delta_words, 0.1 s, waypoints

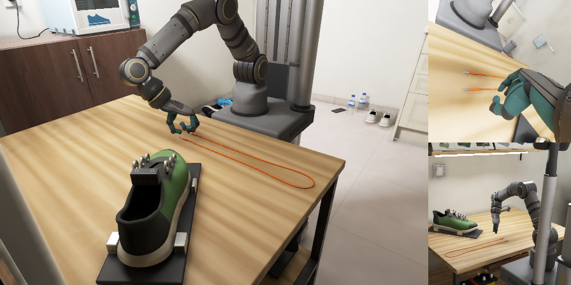R -98 354 692, 0 100 1, 99 0 10, 5, tips 15 27 90, 15 52 91, 5 36 62. Base. Camera 1193, -2 48 87, 100 4 0

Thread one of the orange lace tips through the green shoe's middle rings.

R down 9 away 16 tipaway 2 ccw 21 tipright 3 close 1t500500500i500500500m500500501 B500500501
